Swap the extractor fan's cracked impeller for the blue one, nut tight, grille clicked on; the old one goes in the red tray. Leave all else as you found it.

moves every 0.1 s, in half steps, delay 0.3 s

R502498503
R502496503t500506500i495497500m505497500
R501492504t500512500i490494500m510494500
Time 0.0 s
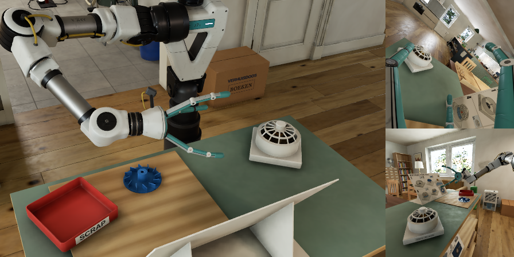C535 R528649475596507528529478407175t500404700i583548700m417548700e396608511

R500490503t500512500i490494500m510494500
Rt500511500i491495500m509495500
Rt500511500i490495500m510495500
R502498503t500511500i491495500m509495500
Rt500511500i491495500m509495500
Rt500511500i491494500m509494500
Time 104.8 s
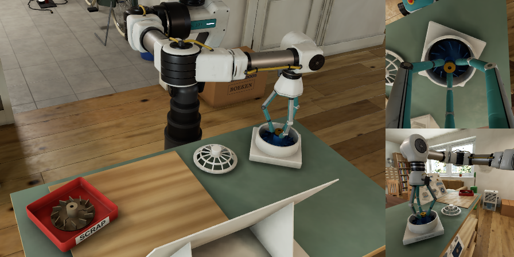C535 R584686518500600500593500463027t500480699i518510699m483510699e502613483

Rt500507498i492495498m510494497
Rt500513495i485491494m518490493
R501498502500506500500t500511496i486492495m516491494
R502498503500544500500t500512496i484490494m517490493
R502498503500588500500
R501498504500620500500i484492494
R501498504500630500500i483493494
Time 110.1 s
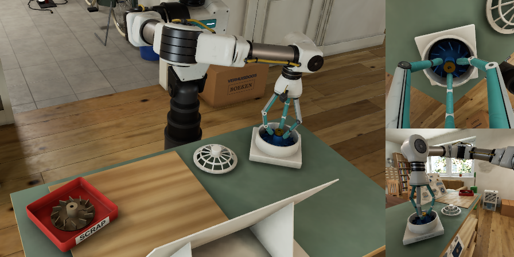C535 R584686518500600500425500566038t500474700i521512699m478513700e502602485

R500500503500370500500
R501498502500372500500
R501498502500372500500
R502498503498370501500
R501498504498370501500
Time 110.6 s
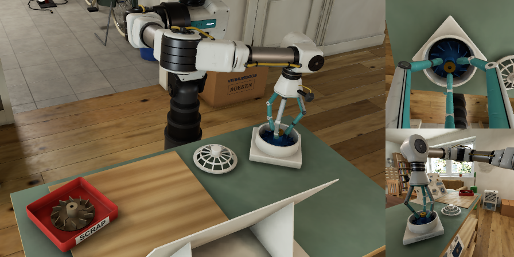C535 R584686518500600500404500472039t500474700i522512700m478513700e502606484

R501498504498370501500
R500498503500370500500
R501500502500370500500e498514497
R501498502500370500500
R502498503498370501500
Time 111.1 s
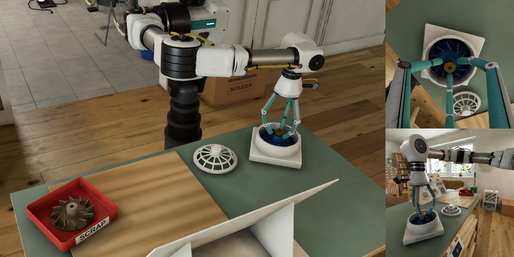C535 R584686518500600500471500404039t500474700i522512700m478513700e502610484

R501498502498370501500
R501500502498370501500
R501498502501378502500
R501498504500414500500
hold
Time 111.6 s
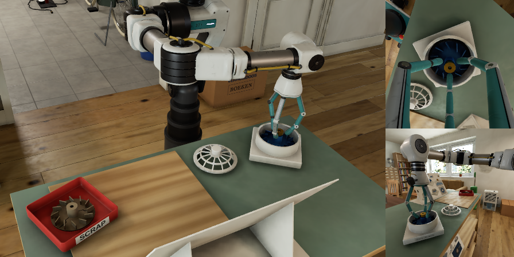C535 R584686518500600500565499424039t500474700i522512700m478513700e502613483

hold
R501498502t500503500i496498500m503498500
Rt500505500i494497500m505497500
Rt500505500
Rt500505500i494497500m505497500
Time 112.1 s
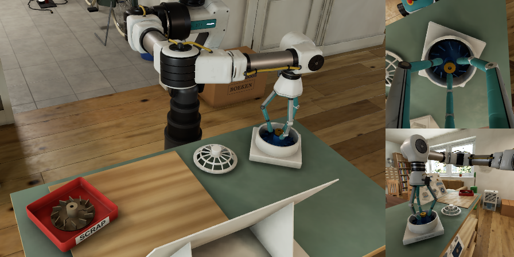C535 R584686518501600500593499463038t500474700i522512700m478513700e502614483

Rt500505500i494497500m505497500
Rt500505500i498499499m501500500
Rt500505498i493496497m507497497
Rt500512496i483490493m516491494
Rt500518493i475485489m524486490
Rt500519493i474485489m525486490
R500498503498506501500
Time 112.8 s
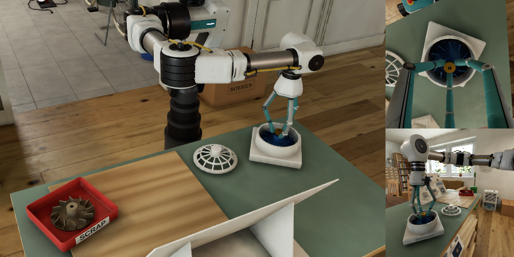C535 R584686518501600500593499462024t500482700i515509700m484509700e502614483

R501498502500544500500i475485489e501492502
R501498502500586500500
R501498502500614500500
R501498502500624500500
R502498503500628500500i473487489m522484490
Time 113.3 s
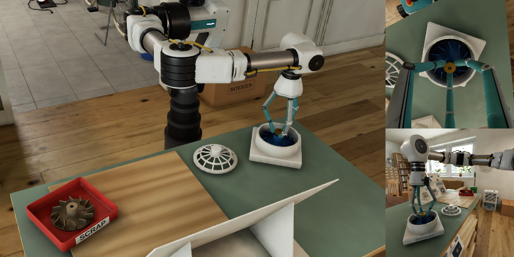C535 R584686518500600500586500449022t500483699i515508700m485510699e502613483

R500498503500628500500
R500498503500628500500e498488501
R500498503502628499500
R500498503499628498500
R500498503499628498500
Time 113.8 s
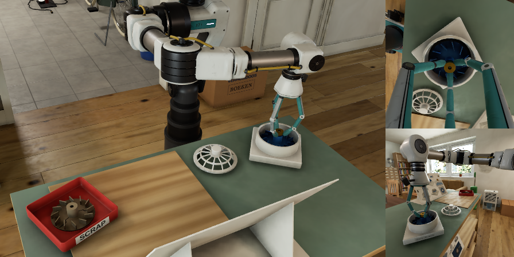C535 R584686518500600500508500400021t500483699i515508700m486509699e503610484

R500498503500628500500e500484503
R500498503502628499500i473488489m522484490
R500498503502628499500
R500498503500628500500
R501498504500628500500
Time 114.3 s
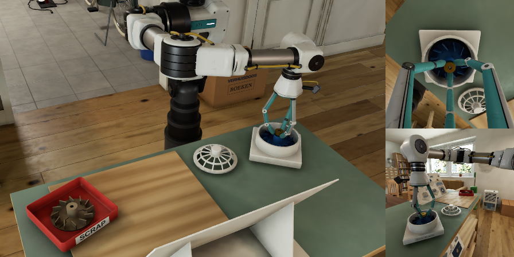C535 R584686518500600500422500438022t500483699i515508700m486509699e502607484

R501498504500628500500e502476506
R501498504500628500500
R501498504500628500500
R501498502500630500500
R501498502499628498500
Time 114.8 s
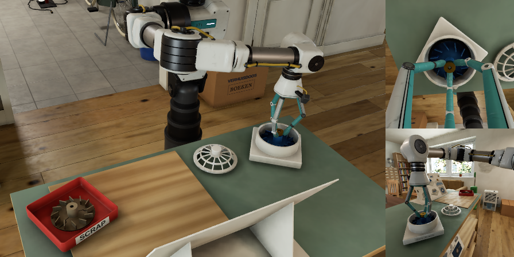C535 R584686518500600500405500531022t500483699i515508700m485509699e502602485

R500498503499628498500
R501498504500626500500
R502498503502610499500
R501498502500590500500
R501498502500568500500
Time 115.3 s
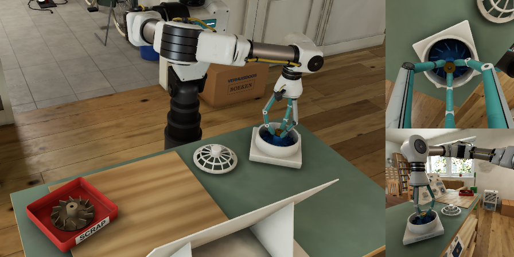C535 R584686518500600500473500596022t500483699i515508700m485509699e502598487

R500498503500552500500
R500498503500538500500i472490489m521483490
R500498503500528500500
Ri471492489m520481490
R501498504500508500500
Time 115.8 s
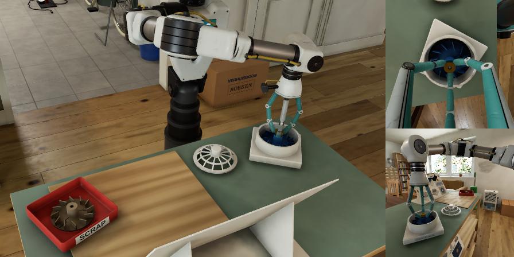C535 R584686518500600500533500595021t500483699i516506700m487511699e503596487

Rm520480490
hold
Ri470493489m519479490
Rt500514496i478493492m515485493
R500498503500496500500t500505499i492498498m505495498
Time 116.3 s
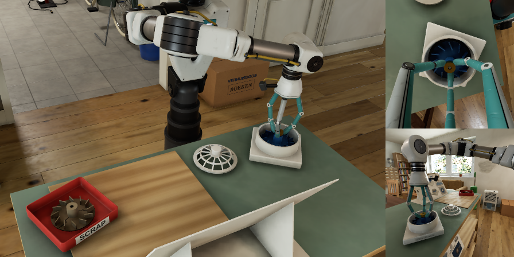C535 R584686518500600500542500591021t500483699i515506700m486511699e503595488

R501498502500492500500t500499500i501500500m500501500
R501498502500490500500i501501500m499501500
R501498502498492501500t500499500i502501500m499501500
R501498502498494501500t500498500i501501500m498501500
R501494504t500494500i505504500m495502500
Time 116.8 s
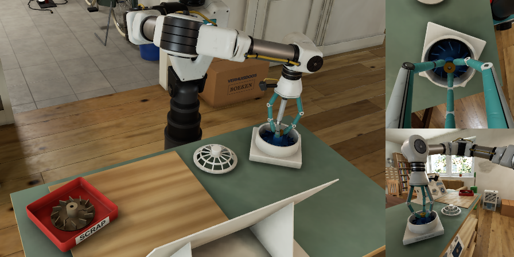C535 R584686518500600500539500592025t500481699i517507700m485512699e502595487

R501476504t500490500i508506500m491503500
R497454502500498500500t500493500i507506500e488476504
R479442495500492500500e466470497
R456444487499482498500t500499500e444474490
R428462477500472500500i500501499e422490479
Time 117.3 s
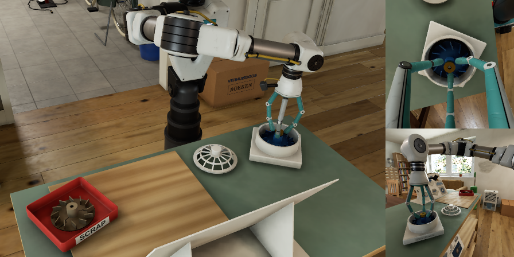C535 R584684518500600500535500594041t500472699i524512700m477514700e502594488

R409484471500464500500e407500475
R398498466501460502500e396510473
R395502468500458500500e392514478
R395504468500458503500
R397502467500458503500
